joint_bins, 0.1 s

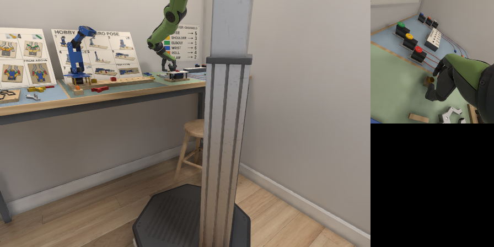R joints 25 39 32 -78 110, 348 -628 820, 0 0 -100, -69 -72 0, 14, tips 17 27 106, 17 67 108, 6 43 74, -10 40 66. Torso joints 825. Base. Camera -166 646 990, 28 -89 -37, -95 -30 0

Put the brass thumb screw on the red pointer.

128 128 128 128 128 23 128 128 128 127 127 128 128 128 128 128 128 128 128 128 128 128
